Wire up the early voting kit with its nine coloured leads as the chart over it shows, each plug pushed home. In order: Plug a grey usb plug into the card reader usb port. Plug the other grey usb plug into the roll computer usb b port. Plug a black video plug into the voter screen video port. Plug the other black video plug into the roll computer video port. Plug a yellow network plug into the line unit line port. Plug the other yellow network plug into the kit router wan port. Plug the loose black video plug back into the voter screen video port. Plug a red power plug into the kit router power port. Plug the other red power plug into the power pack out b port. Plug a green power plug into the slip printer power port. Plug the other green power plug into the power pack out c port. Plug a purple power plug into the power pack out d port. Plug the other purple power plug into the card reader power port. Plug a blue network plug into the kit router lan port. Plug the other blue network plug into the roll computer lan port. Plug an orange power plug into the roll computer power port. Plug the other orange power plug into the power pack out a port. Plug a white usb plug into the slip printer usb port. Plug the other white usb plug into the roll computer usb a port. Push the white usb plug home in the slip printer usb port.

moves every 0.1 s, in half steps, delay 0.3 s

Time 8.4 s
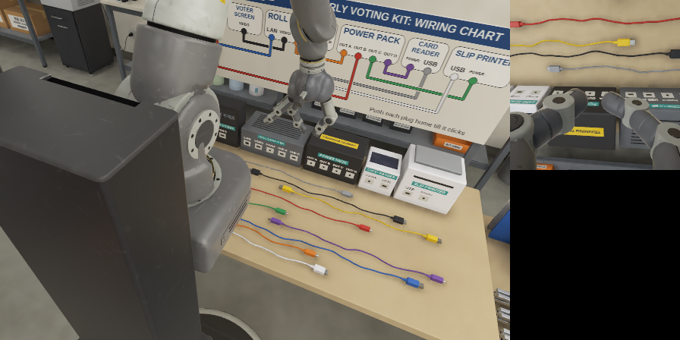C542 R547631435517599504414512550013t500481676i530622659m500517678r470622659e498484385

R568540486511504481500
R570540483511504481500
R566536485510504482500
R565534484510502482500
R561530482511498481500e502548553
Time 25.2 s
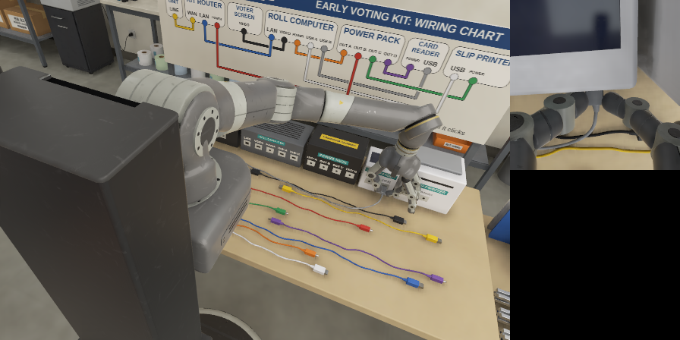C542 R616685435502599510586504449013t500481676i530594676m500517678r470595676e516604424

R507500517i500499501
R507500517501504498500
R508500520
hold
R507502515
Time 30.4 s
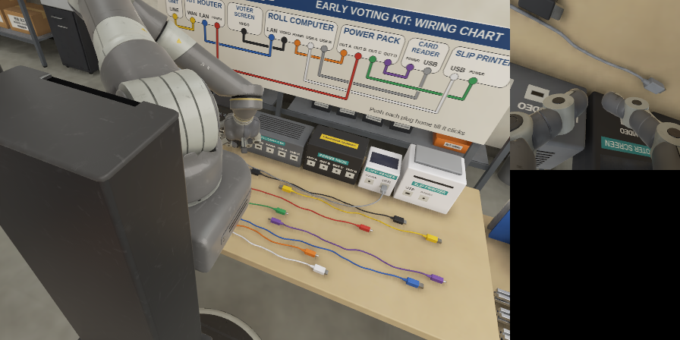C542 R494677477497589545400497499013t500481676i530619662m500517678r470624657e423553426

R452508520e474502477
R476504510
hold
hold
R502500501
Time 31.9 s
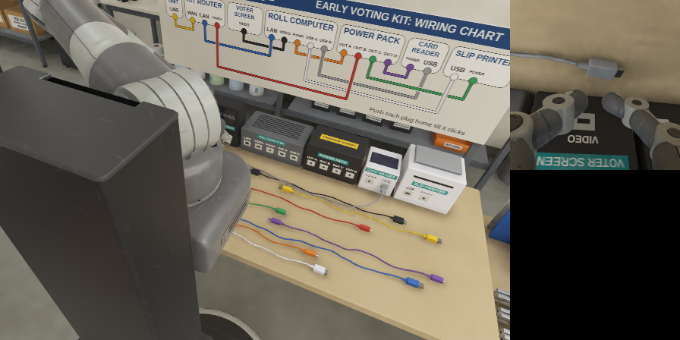C542 R474687491511587549404497527013t500481676i530619662m500517678r470624657e410556417

R486504468e476508479
R483498464
R488480475497496501500
R494464491497490501500t500496500m500506500
R500466500492476502500t500494500m500506500
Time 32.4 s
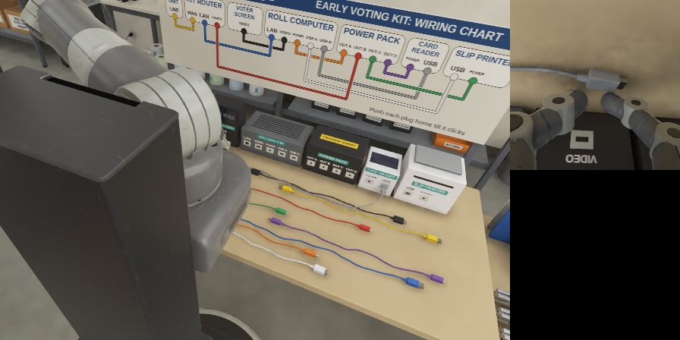C542 R472691487511586549404497527012t500481676i530619662m500516677r470624657e407561416

R501478503484458501500e535472527
R500488500481446499500m500503500e536488529
R499494497480440498500e534498528
R497496498479438495500
R497494501480438494500
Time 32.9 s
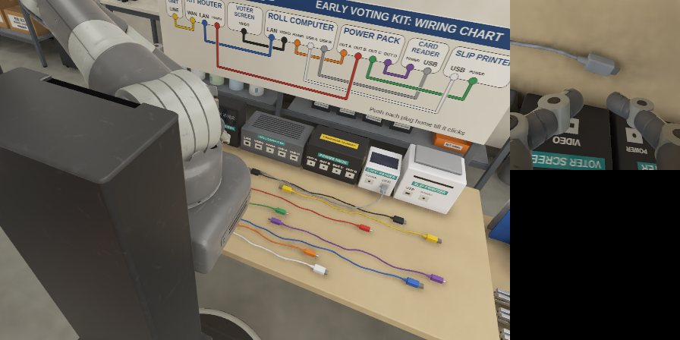C542 R471684485499590543400498503023t500476676i530619662m500522678r470624657e410553417

R496494499481440492500e512514511
R497496498484440489500
R495496497485438487500
R493496495486440485500e485530494
R493496495488440482500
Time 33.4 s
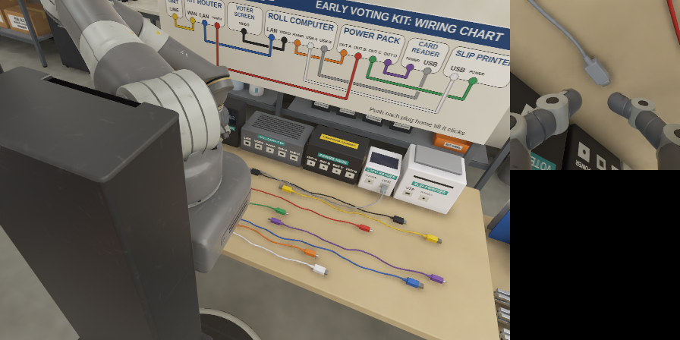C542 R469683484487597521416500446025t500475676i530619662m500523678r470624657e416555422

R492498497491442482500
R497498505495454487500
R501498513497470491500
R503498509499486494500
hold
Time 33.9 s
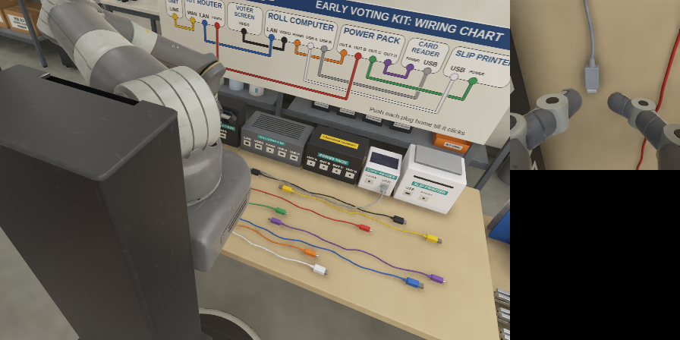C542 R468682482496600504459502409025t500475676i530619662m500523678r470624657e412562420

R500500500500500500500
R500500500
R501502498
R505508496500498500500
R509518494500494500500
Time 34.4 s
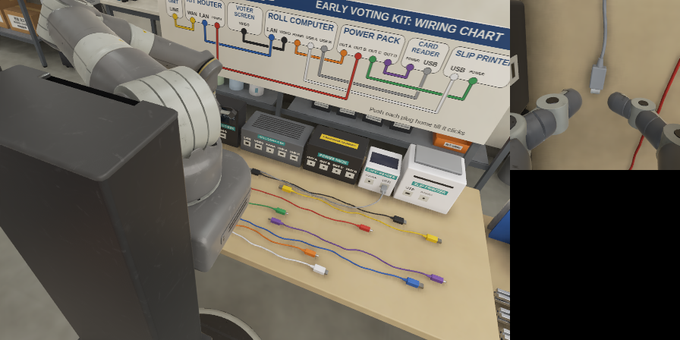C542 R468682484499600503469502405025t500475676i530619662m500523678r470624657e411564419

R513528492500492500500
R514534490500490500500
R510528492502492501500e503524502
R505522496
R501518498
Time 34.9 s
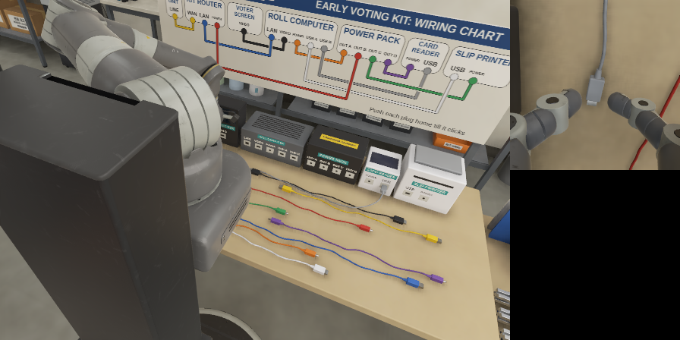C542 R471688482499600502474502403025t500475676i530619662m500523678r470624657e412568420

R500514500
R503512499
R503508499
hold
Rt500504500m500497501
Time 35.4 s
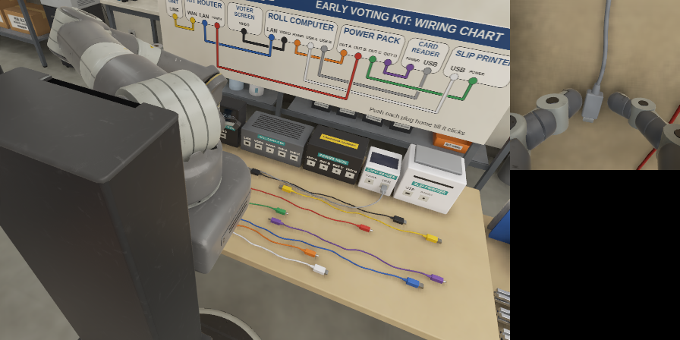C542 R471692482498600503476502403025t500475676i530619662m500523678r470624657e413572421

hold
R500506500t500504500
R502506501500500500500t500504500m500496500
Rt500504500m500496500
Rt500504500m500496500
R500506500t500499500m500499500
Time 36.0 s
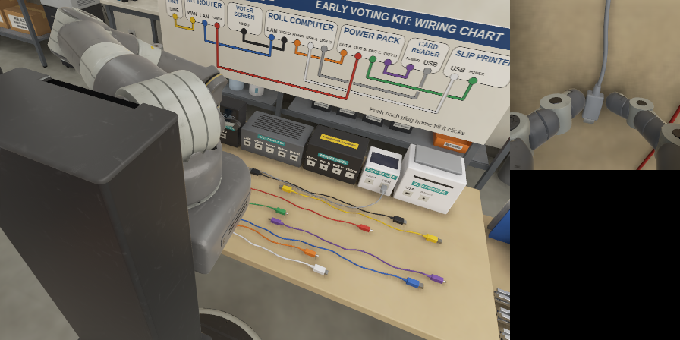C542 R471692482498600502476502403019t500478676i530619662m500521678r470624657e413572421

Rt500504499i500504496m500493498r500498502
R498506499t500508497i500501500m500487495r500493506
Rt500511496i500496503m500483494
Ri500494505m500485494r500492506
Rt500511496i500492506m500485494r500492506
Ri500492505r500492506
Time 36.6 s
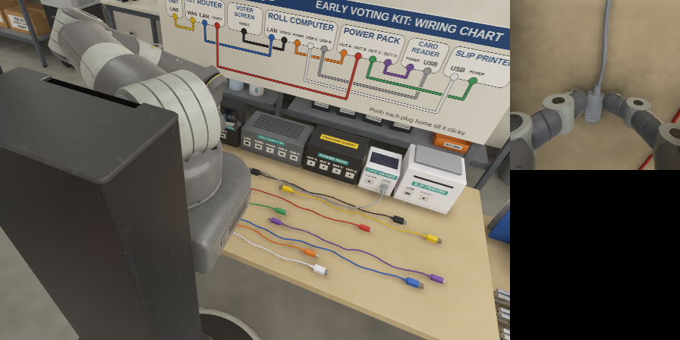C542 R472692482498600503476502403014t500481675i530619662m500517677r470621660e413572421

Ri500494504r500492505
Ri500494504r500492505
R498504499i500493504r500492505
R498500499i500495503r500492505
R498496499r500492504
